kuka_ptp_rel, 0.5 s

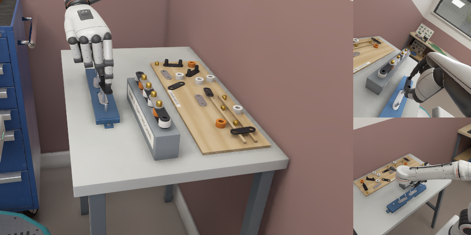R joints -28 -5 119 -79 102 93, 483 14 956, 14 -18 -97, 12 -97 20, 30, tips 22 31 176, 21 101 178, 9 64 89, -14 61 80, -31 59 72. Torso joints 364. Base. Camera 373 -928 1392, 28 81 -51, 96 -28 8

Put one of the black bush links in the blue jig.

PTP_REL {A1 0.96, A2 3.05, A3 -2.36, A4 -0.92, A5 5.90, A6 3.07}
GRIP(14.8)
